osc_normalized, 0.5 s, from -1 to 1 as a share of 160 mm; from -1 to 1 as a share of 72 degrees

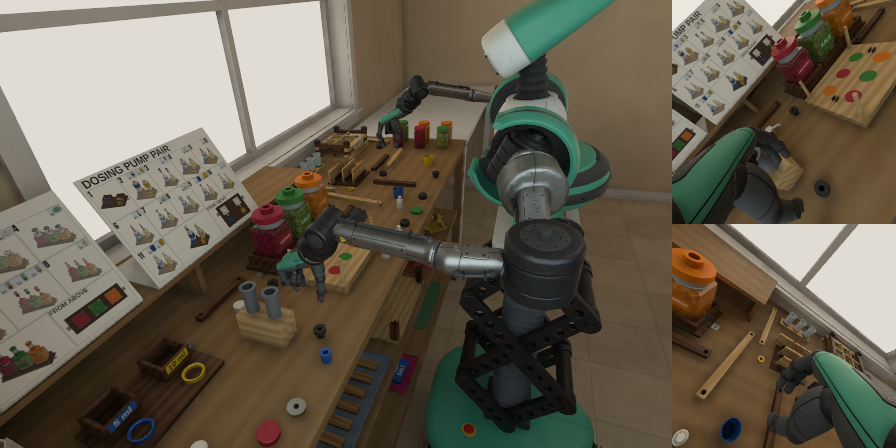R 460 -326 208, 0 -1 -100, 98 -18 0, 32, tips 16 23 125, 23 70 126, 6 70 126, -10 40 66, -22 39 60. L 410 434 141, -1 -1 -100, -93 37 1, 53, tips 15 -13 125, 24 -80 126, 6 -81 125, -10 -40 66, -22 -39 59. Base. Camera 36 1008 670, 40 -78 -48, -91 -40 -10

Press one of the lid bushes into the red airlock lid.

[0.000, 0.000, 0.000, 0.000, 0.000, 0.000, 0.34, 0.000, 0.000, 0.000, 0.000, 0.000, 0.000, 0.000, 0.000, 0.000, 0.000, 0.000, 0.000, 0.000, 0.000, 0.000, -0.024, -0.029, -0.403, -0.002, 0.005, 0.109, -0.10, 0.000, 0.000, 0.000, 0.000, 0.000, 0.000, 0.000, 0.000, 0.000, 0.000, 0.000, 0.000, 0.000, 0.000, 0.000, 0.000, 0.000, 0.000]
